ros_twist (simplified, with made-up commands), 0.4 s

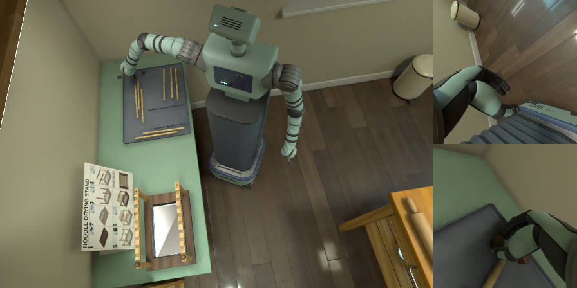R -57 -778 827, 0 0 -100, -77 -64 0, 27, tips 13 21 104, 18 60 105, 3 60 105. L 39 353 556, 5 -40 -92, 79 -55 28, 30, tips 13 -18 104, 17 -61 105, 3 -60 105. Base. Camera 824 275 2300, -36 -20 -91, -36 93 -6

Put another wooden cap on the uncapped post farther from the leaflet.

right_twist: {linear: {x: 0.001, y: -0.001, z: -0.024}, angular: {x: 0.00, y: 0.00, z: 0.00}}
right_gripper: {position: 0.028}
right_thumb: {thumb_x: 0.000, thumb_y: 0.000, thumb_z: 0.000}
right_index: {index_x: 0.000, index_y: 0.000, index_z: 0.000}
right_middle: {middle_x: 0.000, middle_y: 0.000, middle_z: 0.000}
left_twist: {linear: {x: 0.000, y: 0.000, z: 0.000}, angular: {x: 0.00, y: 0.00, z: 0.00}}
left_gripper: {position: 0.030}
left_thumb: {thumb_x: 0.000, thumb_y: 0.000, thumb_z: 0.000}
left_index: {index_x: 0.000, index_y: 0.000, index_z: 0.000}
left_middle: {middle_x: 0.000, middle_y: 0.000, middle_z: 0.000}
cmd_vel: {linear: {x: 0.000, y: 0.000}, angular: {z: 0.000}}
